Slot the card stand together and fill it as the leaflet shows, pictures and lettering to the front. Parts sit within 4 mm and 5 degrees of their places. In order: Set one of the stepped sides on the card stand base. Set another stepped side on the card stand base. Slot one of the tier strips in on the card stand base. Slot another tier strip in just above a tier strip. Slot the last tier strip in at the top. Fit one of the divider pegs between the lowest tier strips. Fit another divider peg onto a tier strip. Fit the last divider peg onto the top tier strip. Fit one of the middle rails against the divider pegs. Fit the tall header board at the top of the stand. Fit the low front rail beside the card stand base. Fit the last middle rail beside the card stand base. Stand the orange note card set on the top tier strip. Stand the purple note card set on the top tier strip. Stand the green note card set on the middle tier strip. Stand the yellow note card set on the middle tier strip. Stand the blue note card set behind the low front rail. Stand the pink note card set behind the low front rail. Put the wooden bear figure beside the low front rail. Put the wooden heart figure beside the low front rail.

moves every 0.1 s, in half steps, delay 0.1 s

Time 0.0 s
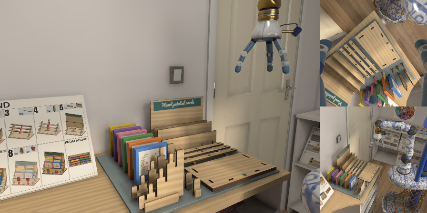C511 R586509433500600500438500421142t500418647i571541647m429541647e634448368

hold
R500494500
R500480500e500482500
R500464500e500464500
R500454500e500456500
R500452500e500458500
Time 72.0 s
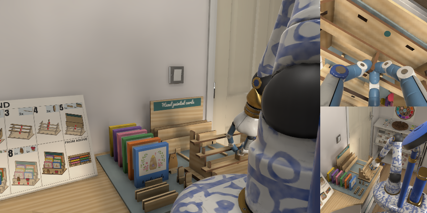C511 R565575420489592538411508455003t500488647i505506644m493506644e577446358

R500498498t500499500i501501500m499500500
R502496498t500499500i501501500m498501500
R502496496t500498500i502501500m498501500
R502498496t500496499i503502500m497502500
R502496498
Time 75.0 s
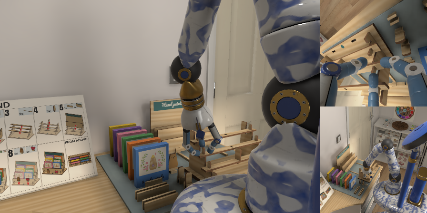C511 R531566402526592529420504559026t500479646i518511647m482510646e534439347

R459532492504536500500
R459534494504536502500
R463534496502534502500
R468532497502532502500
R480520498502520502500
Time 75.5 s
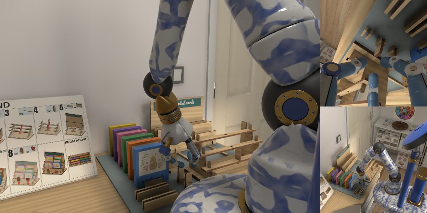C511 R520575400535591522445502583026t500479646i518511647m482510646e520447355

R492506499
hold
hold
hold
hold
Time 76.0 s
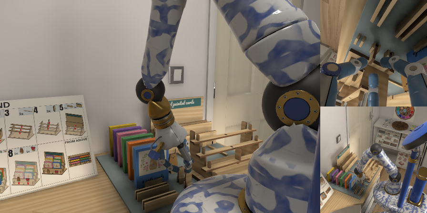C511 R517578399537591519452500588026t500479646i518511647m482510646e517449357

R506512503
R511526507
R513530509
R513526507
R508516503
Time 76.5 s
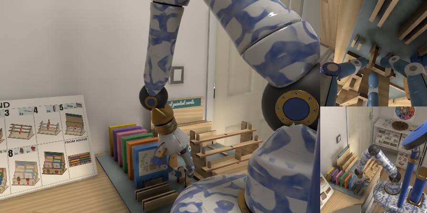C511 R519583401537591519452501588026t500479646i518511647m482510646e514452360

hold
hold
Rt500502500i498499500m501499500
Rt500505500i496497500m503498500
hold
Rt500505500i496497500m503498500
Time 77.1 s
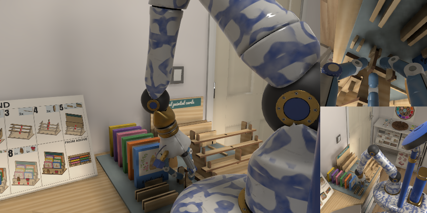C511 R520585401536591519452500588024t500480646i518510647m483510646e513453361

Rt500505500i495498500m504498500
Rt500505500i495498500
Rt500505500i495498500m504498500
Rt500501500i499499499m501500500
Rt500505497i494495496m506496497
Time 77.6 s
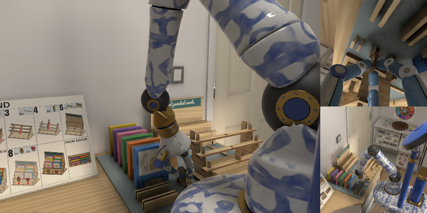C511 R520584401536591519452500588011t500488647i511507647m488507647e513453361

Rt500509494i489492492m510493493
Rt500512493i487491491m513491491
Ri491492494m509492494
Rt500512494m507493496
Ri494491496m506492496
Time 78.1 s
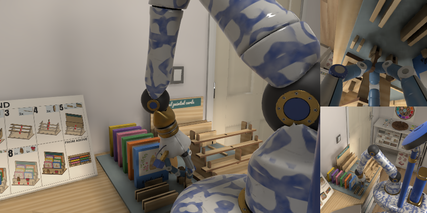C511 R520585401536591519452500588003t500489646i506506644m493506644e513453361

hold
R500496500
R500474500
R502452500500498500500i495491495m505491496
R512446499500488500500
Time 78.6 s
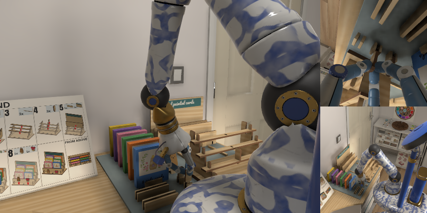C511 R520581401536591519452500588003t500488646i506505645m493505644e515451360

R524448498498476498500
R532454497496470498500
R534460498496468498500t500513493i496490495m504491495
R534462500496466496500
R534464502496464496500
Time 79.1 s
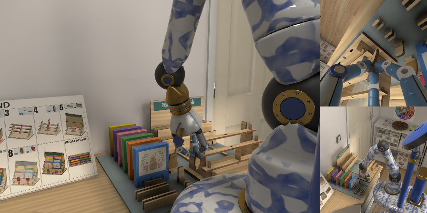C511 R527568401531591526432503573003t500488646i506505644m493505644e528442350

R535470508498464498500
R535474512498466498500i497490496m503491496
R534476519498466496500
R535480523498466496500
R535486527498466498500
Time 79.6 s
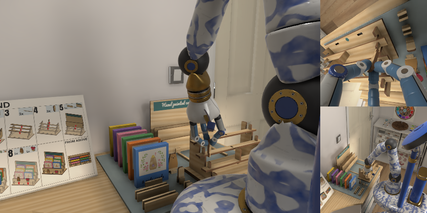C511 R536560404524592532411507546003t500488646i506504644m493504644e540437341

R535488529498466498500t500514492i498490497m502491497
R535490529500466498500
R533492529500464500500
R533494529500464500500
R535494531500464498500
